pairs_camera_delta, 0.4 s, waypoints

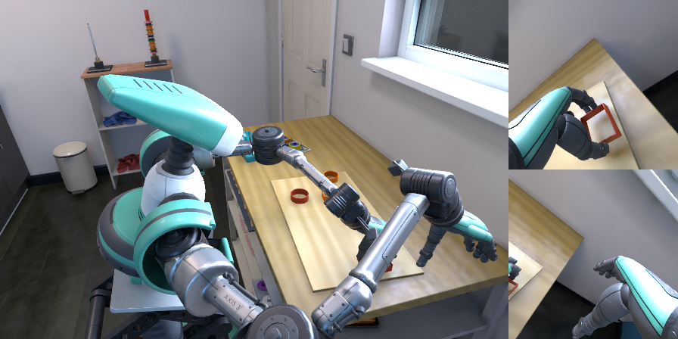R 383 169 679, 5 86 50, 97 -16 19, 96, tips 15 -12 123, 21 106 124, 4 106 125, -13 107 122, -28 104 102. L 311 227 878, 5 87 49, -96 17 -21, 60, tips 15 -7 124, 24 -82 125, 6 -83 126, -10 -41 64, -21 -39 57. Base. Camera 696, -5 -87 -50

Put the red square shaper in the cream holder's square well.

R: position x=+0 y=+0 z=+0 | L: position x=-15 y=-56 z=+43 rotation rx=-0.1 ry=-1.4 rz=-0.4 grip=-3 thumb thumb_x=+0 thumb_y=-2 thumb_z=+0 index index_x=+0 index_y=+1 index_z=+0 middle middle_x=+0 middle_y=+1 middle_z=+0 ring ring_x=+0 ring_y=+0 ring_z=+0 little little_x=+0 little_y=+0 little_z=+0 | base forward=+0 left=+0 turn_left=+0.0
